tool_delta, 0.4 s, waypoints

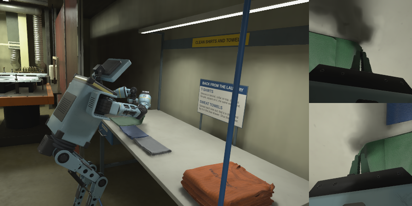R -76 524 1944, -5 100 4, -87 -2 -50, 6. L -202 525 2157, -2 100 0, 86 2 51, 6. Base. Camera 1404, 1 20 98, 100 -6 0

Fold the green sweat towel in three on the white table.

R499544470507500500501 L501457470493500500501 B500500500
